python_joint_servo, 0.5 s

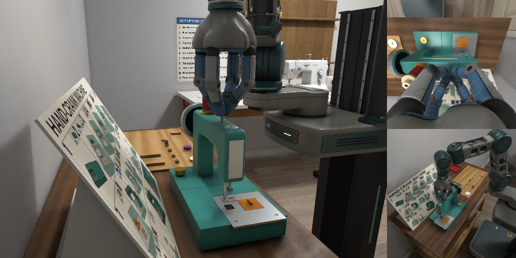R joints -6 -44 12 96 0 72 6, 461 309 226, 0 0 -100, 71 71 0, 2, tips 0 -10 159, 9 0 157, 0 11 159, -11 0 158. Torso joints 580. Base. Camera 657 812 324, -26 -93 -26, -96 27 0
arm.servo_j([-0.112, -0.777, 0.214, 1.667, 0.002, 1.262, 0.099])
arm.gripper.move(0.002)
arm.move_thumb(0.000, -0.010, 0.159)
arm.move_index(0.009, 0.000, 0.157)
arm.move_middle(0.000, 0.011, 0.159)
arm.move_ring(-0.011, 0.000, 0.158)
torso.move(0.580)
base.move(0.000, 0.000, 0.000)

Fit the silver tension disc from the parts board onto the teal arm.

arm.servo_j([-0.113, -0.775, 0.216, 1.668, 0.001, 1.258, 0.100])
arm.gripper.move(0.000)
arm.move_thumb(0.000, 0.003, 0.153)
arm.move_index(-0.003, 0.000, 0.151)
arm.move_middle(0.000, -0.006, 0.151)
arm.move_ring(0.003, 0.000, 0.151)
base.move(0.000, 0.000, -0.001)
